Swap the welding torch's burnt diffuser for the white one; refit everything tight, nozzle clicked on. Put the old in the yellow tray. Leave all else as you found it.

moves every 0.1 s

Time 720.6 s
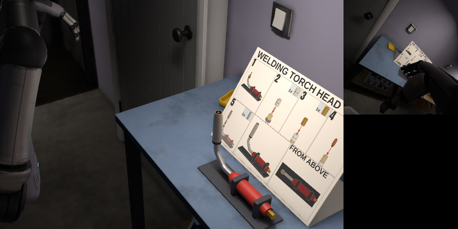C536 R426633519500600500598500520081t513490603i518589604m503590605r489590602e430605444

hold
B504502505
B514509518
B527518536
B539526553
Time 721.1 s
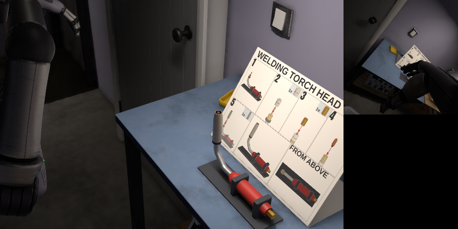C536 R426633526500600501596499527081t513490603i518589604m503590605r489590602e434605450

B546531564
B549534568
B548533566
B542528558
B532521544
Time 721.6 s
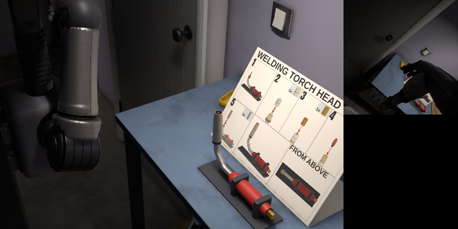C536 R427634555500600500588500548081t513490603i518589604m503590605r489590602e450605481

B519512526
hold
hold
hold
hold
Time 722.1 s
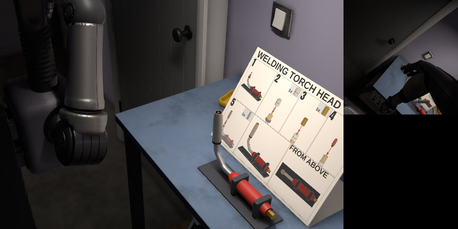C536 R426633557500600500587500550081t513490603i518589604m503590605r489590602e453605488

hold
hold
hold
hold
hold
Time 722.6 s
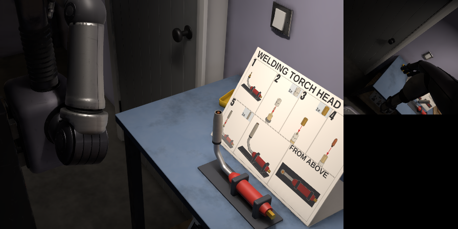C536 R426633558500600500587500550081t513490603i518589604m503590605r489590602e453605488

Rr500495501
Ri501500500m501500500r500472498
Ri502500500m502500500r501448478
Rr502452460
Rr501472457
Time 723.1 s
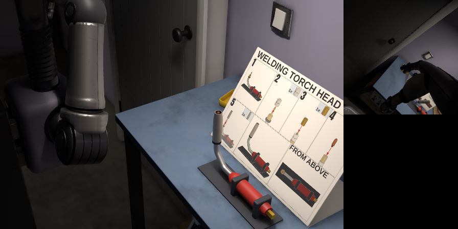C536 R426633558500600500587500550081t513490603i519589604m505590605r490536575e453605488

Rr501492475
hold
Rr500500496
R505501497t500507501i500490501m500493500
R514504492t500512501i500485501m500488500
R528507484t500512501m500488500r500500499
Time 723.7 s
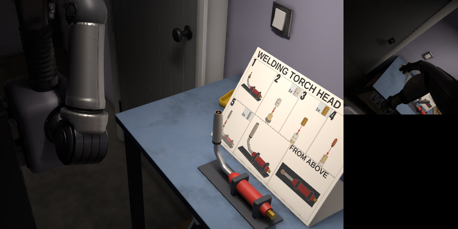C536 R427633558500600500587500550079t513493604i520583605m505586605r491534556e454604487

R542511475t500512500i500489500m500488500
R553514468t500512500i500490500m500488500
R559517464t500506500i500495500m500489500
R561518462t500506500i500496500m500495500
R561519461t500504500
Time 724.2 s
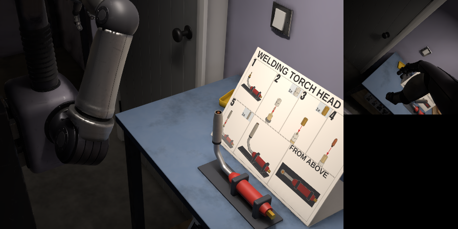C536 R446639546500600501586500550046t513509605i520568605m505567605r491534556e474603475

R562519461t501523496i499488498m500491497r500500498
R562518462t500503500i500498500m500497500r500500499
R562518462t500498500i501501500m500500501
R561518462m500504501r500500501
R561518462
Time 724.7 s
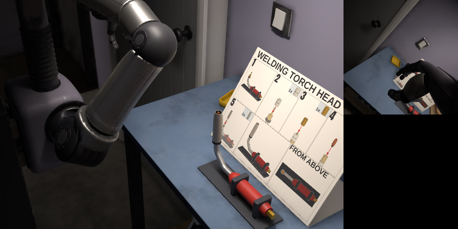C536 R470646531500600501586500550037t513515604i520565605m505565605r491534555e493609456

R561519462i500501500
R561519462
R561519462
R561518462
R561518463
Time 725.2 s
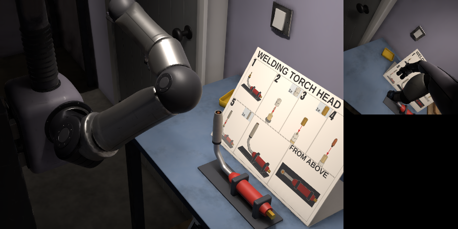C536 R494653516500600501586500550040t513513604i520565605m505566605r491534556e503623435

R561518463
R560518463
R560518463
R558517463
R553516467
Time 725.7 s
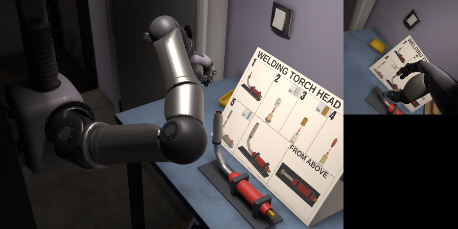C536 R517660501500600500586500550040t513513604i520565605m505566605r491534556e504638417

R543513473
R531509481
R518505489
hold
hold
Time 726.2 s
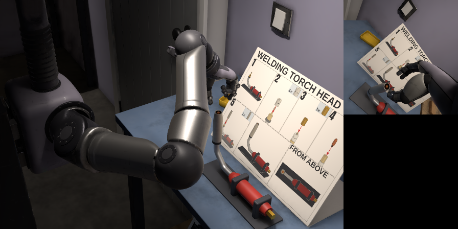C536 R530664493500600500587500550040t513513604i520565605m505566605r491534556e502645410

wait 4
R498499502
hold
hold
hold
R499499501
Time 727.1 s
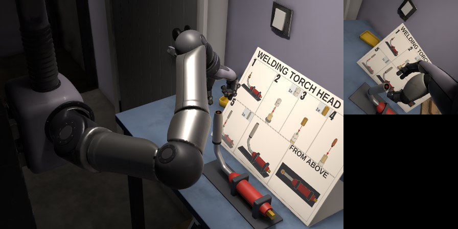C536 R529664493500600500587500550040t513513604i520565605m505566605r491534556e503645410

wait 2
R498510501
R498521500
R498531500
R498534500
R499534500
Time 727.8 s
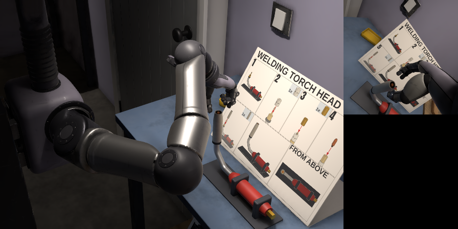C536 R529671493500600500587500550040t513513604i520565605m505566605r491534556e502647409

R499532500
R499530500
R499526501
R499518501
R499510501
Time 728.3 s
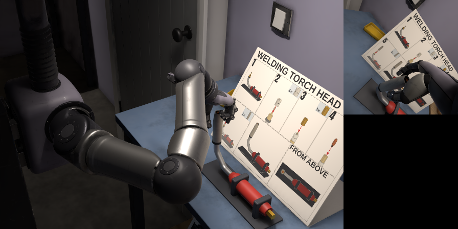C536 R529683493500600500587500550040t513513604i520565605m505566605r491534556e502651407

hold
hold
hold
hold
Rt500505500i500495500m500496500
hold
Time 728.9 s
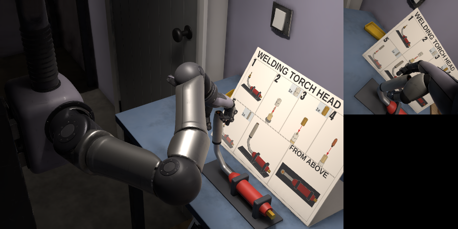C536 R529684493500600500587500550036t513515604i520563605m505564605r491534556e502652407

Rt500505500i500495500m500496500
Rt500504500i500495500m500496500
Rt500504500i500495500m500496500
Rt500504500i500495500m500496500
Rt500504500i500495500m500496500
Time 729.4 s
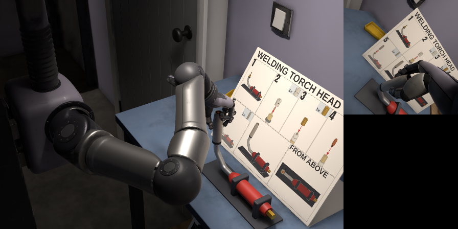C536 R529684493500600500587500550025t513520604i520556605m505559605r491534556e502652407

Rt500504500i500495500m500496500
Rt500504500i499500500m500496500
Rt500499500m500496500
Rt500505499i499495499m500498500
Rt501516495i499489497m500494497r500500498
Rt501518495i499489497m500493497
Rt501520493i499489496m500492496r500500497
Rt501521492i498488496m500491496
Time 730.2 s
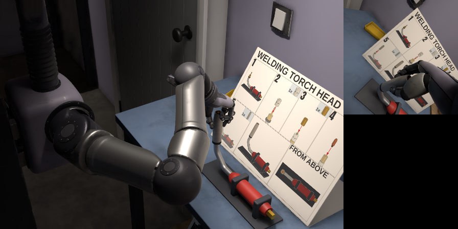C536 R529684493500600500587500550018t513524604i520554605m505555605r491534554e502652407

Rt501522492i498487496m499490496r500500498
Rr500500498
R500497500t502522492m499489496r500500498
R500496500t502523491r500500498
R500495500t502524491r500500498
R499494501t502527489i497486494m500488494r500501498
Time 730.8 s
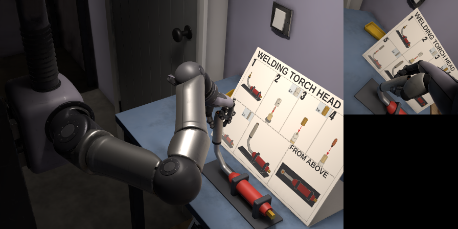C536 R529683493500600500587500550017t513524604i520553606m504554605r491534550e502652407

R499493501t503529488i497484494m500486494r500501498
R499493501t503529487m500486493
R499492500r500501498
R499492500
R499491500
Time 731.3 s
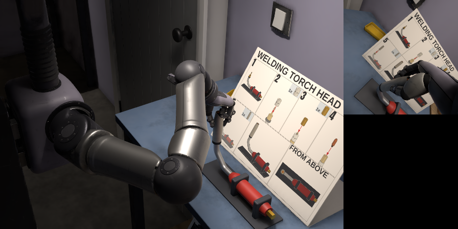C536 R529683493500600500587500550016t514525604i520552605m505555605r491535547e502651407

R499490500
R499489500
R499488500t501528487r500501500
R499488500
R499488500
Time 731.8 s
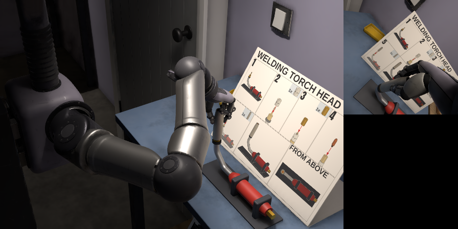C536 R529680493500600500587500550015t515526604i520551605m504555605r491536547e502650407

hold
Rt499527488i498486495m500485493
hold
hold
R500499500t499523491i498489496m500488494
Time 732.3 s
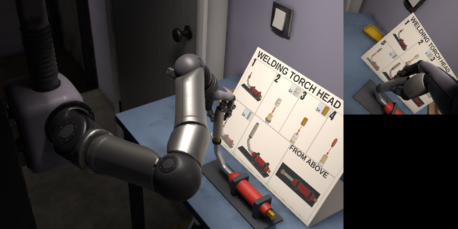C536 R529678493500600500587500550015t514526604i520551605m505555605r491536547e502650407

R500496500t499519493i498491497m500489495
R500486500t498517494i498492497m500490496
R499473500t498516494i498493497
R499459500t498515495i499494498e502488507
R499450501t498514495m500491496e503485510
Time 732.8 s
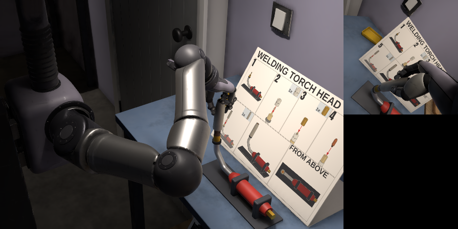C536 R529670493500600500587500550016t511525604i520551605m505555605r491536547e502648408

R499451501t500514496i499495499
R499458501
R498472501t501513496i499496498
hold
hold
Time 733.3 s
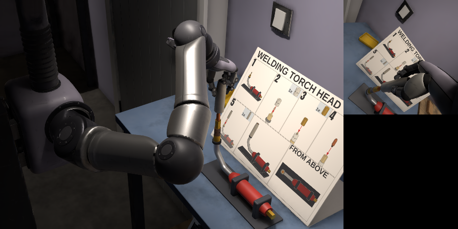C536 R529658493500600500587500550016t511524604i520551605m505556605r491536547e503643411

Rt502513496i499496499
hold
hold
R494499511499499499500
R488499522499497499500
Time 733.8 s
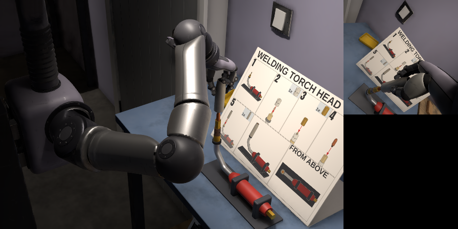C536 R529658494500600500586500550016t512524604i520551605m505555605r491536547e503642412

R479499538499495499500
R472499549499494499500
R467500557498493498500
R465503561498493498500
R465509561498492498500e510478555
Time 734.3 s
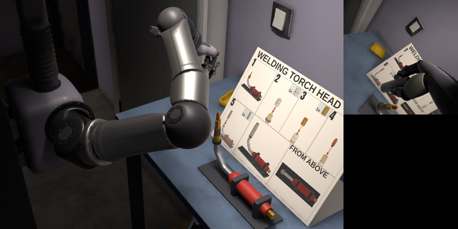C536 R520658511502600498583499556016t512524604i520551605m505555605r491536547e507634426

R466518560498492498500e509484556
R469530553498493498500e509493551
R474542545499494499500
R480554533
R486562522500498500500
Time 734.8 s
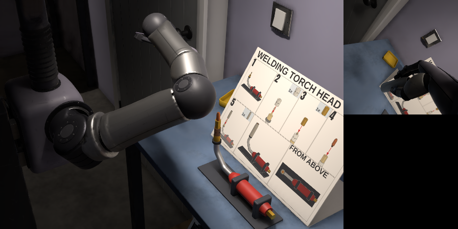C536 R508672532504600495577500564016t512524604i520551605m505555605r491536547e510631445

R491568512
R495570506
R497569502t502513496e512527512
R498566501e512529511
R498556500
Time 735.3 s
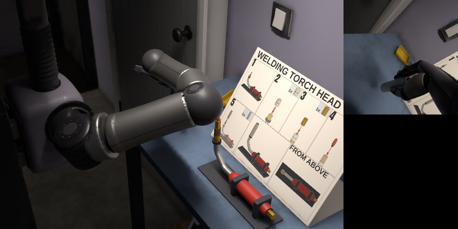C536 R507698534504600495577500564016t513524604i520551605m505555605r491536547e515639451

R499545500
R499531500
R499520500
R499511500
hold
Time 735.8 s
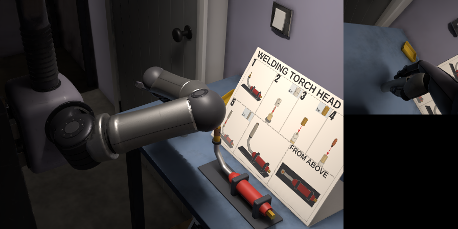C536 R507709534504600496577499564016t513524604i520551605m505555605r491536547e517645453

hold
hold
Rt500509498i499497499m500493497
R499501501500501500500t500503499i500499499m500498499
Rt500499500i500501500m500501500
R499501501500502500500t500498500i500502500m500502500
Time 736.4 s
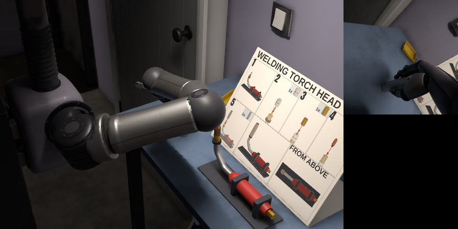C536 R507709534504600496577499563019t513523604i520552605m505556605r491536547e517645454

R499500500t500497500i500504500m500503500
R499498500t500496500i500505500m500504500
R499488500500501499500t500489500i500514500m500511500r500498504
R499475501m500509500r500499505
R499458501
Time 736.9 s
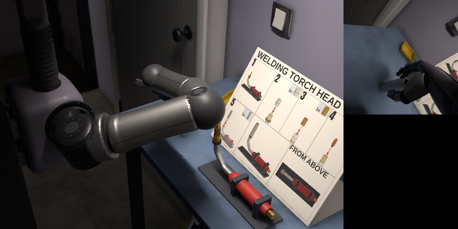C536 R507707534505600496578499562038t513514604i520564605m505566605r491535550e516644453

R499445501r500499505e492478490
R499436500e491476488
R500431498r500499503
R503430493
R506432486r500500501
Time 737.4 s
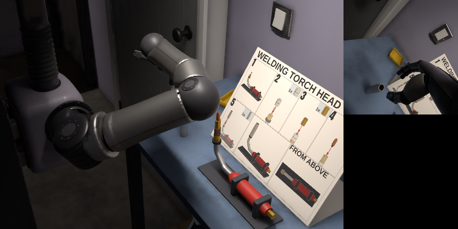C536 R507684533505600496578499562044t513511604i520567605m505568605r491534555e513634449

R513440474500502501500
R520450462501504502500
R526464451501505502500
R530476444502506502500
R532487441502506502500e491524442
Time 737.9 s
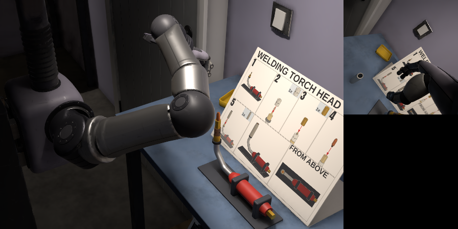C536 R516665517503600498582499558044t513511604i520567605m505568605r491534555e509632432

R533494440502506502500e489530443
R533498441501506501500
R530502444501506501500
R523508457501505501500
R514513472
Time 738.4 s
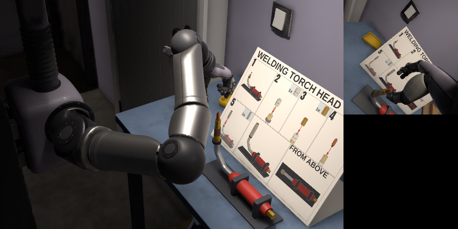C536 R528665495501600500586499552044t513511604i520567605m505568605r491534555e504644412

R507513486500502501500
hold
hold
hold
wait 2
Rt500498501i499504501m500496499
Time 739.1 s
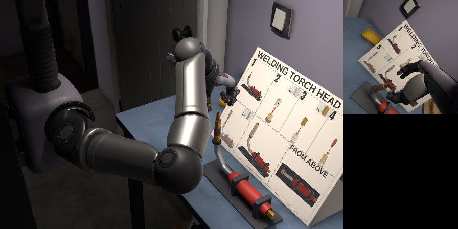C536 R529668493500600500586500550044t513511604i520567605m505568605r491534555e502647409

Rt500491501i497511501m499485491
Rt500484500i495517500m499474477
Rt500482499i494517498m500474465
Rt500486498i497512498m500485469
Ri496506498m501494480
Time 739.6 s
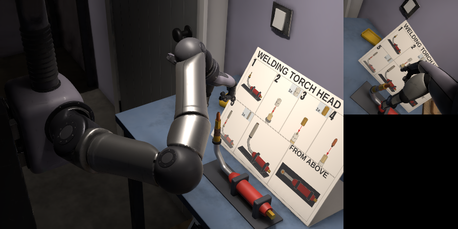C536 R529668493500600500586500550058t512492604i515587605m504538572r491534555e502647409

hold
Rm501499496
R499500501500502500500t500504501i499496501
R499500501500511500500t500512501i500488501m500500499
R499502501500524500500t500512501i500489501
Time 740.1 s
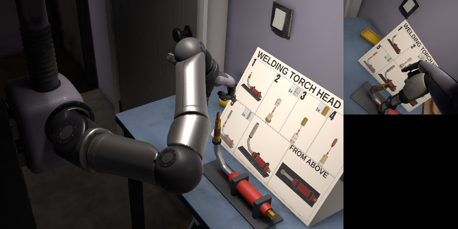C536 R529668493500600500588500548054t513494604i512584605m506537562r491534555e502646409

R499503501500543500500t500513500i500487500
R500505501500559500500t500511500i500488500
R499506501499569499500t500512500i500487500e510459548
R499506501499574499500t500513500i500487500e501447554
R499506501499576498500t500511500i500489500e489438558
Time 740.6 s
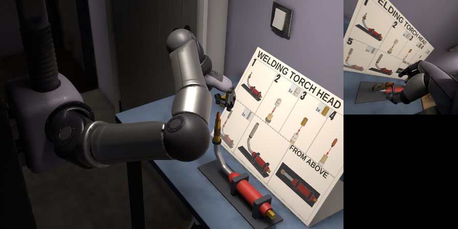C536 R529671493498600500598502479026t513512605i512564605m505537563r491534555e506635423

R499505500499577498500t500509500i500495500e479436560
R499504499499578498500t500501500i500498500e471440563
R499504499499578498500t500502499i500494499m500500499e469450564
R500504499499578498500t500502500i500498500m499500500e472463562
R500504500500578498500t500504499i500497499m500500499e483481553
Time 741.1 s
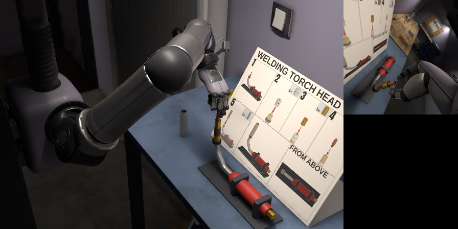C536 R529673493499600500533500405014t513520604i513556605m505537562r491534555e497613447

R500504501500577498500t501509498i501493498m500500498r500500498
R499505502500577499500t500501500i500499500m500500501r501500500
R499506502500576500500t501504499i501495499m500500499r500500499
R499506502500576500500t499496501i499505501m500500502r500500501e515514500
R500506502500576500500t500498501m500500501e516515485
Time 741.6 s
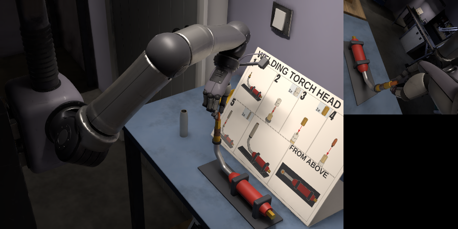C536 R529676493500600500436501423007t513525603i513552604m505536561r492534555e498614457

R500506501500577500500i499504501e519519467
R500506501500577501500e519523450
R500506500500577501500e515526438
R499505500500577501500e509528430
R499506500500577501500e502533424
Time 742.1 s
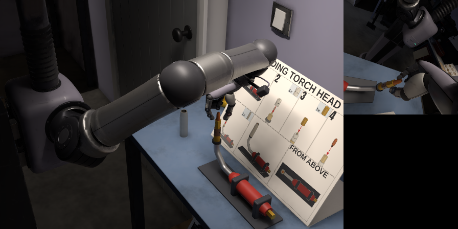C536 R530678494501600500400501504012t513522604i513556605m505536563r492534555e504623440

R498505501500577501500e496539422
R499505501501573501500e491542427
R499502501502554501500e491534447
R499500502502532501500
R499499502501514500500
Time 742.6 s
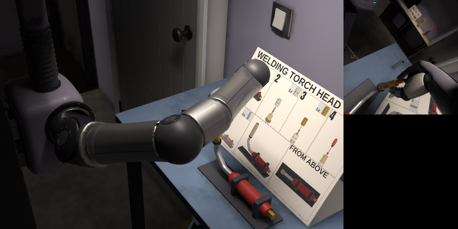C536 R530681493500600500443500582012t513522605i513556605m505536563r492534555e502635416

hold
hold
hold
Rt500505500i500497500
R498499500500499500500i501496500
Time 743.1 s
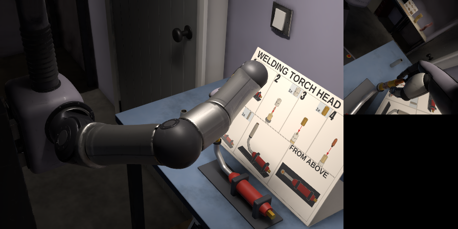C536 R530681493500600500449500586011t513522605i513556605m505536563r492534555e502636415

R498499500t499505500i500496500
R498499500500498500500t499505500i500496500
R499499500t499500500i500496500
R499499500500498500500t500499500i500496500
Rt501504499i501498499
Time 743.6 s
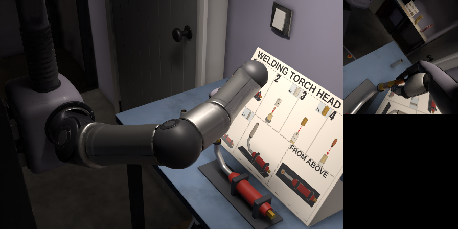C536 R529680493500600500448500585005t512526605i513551606m505536563r492534555e502636415

R499500501500498500500t501511497i501492497m500500498r500500499
R499500500500496500500t502516495i502487495m500500497r500500497
R499499501500493500500t502516494i503485494
R499499501500487500500m500500497
R498499501500480500500m500500497r500500498
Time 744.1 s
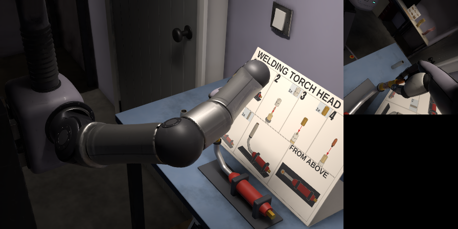C536 R530681493500600500442500581002t513529604i514550605m505537560r492534553e503636416

R498499501499471500500r500500498
R498499501499461500500m500500497r500500498
R498499501499447500500
R497499501500434500500m500500497r500500498
R497499501500424500500
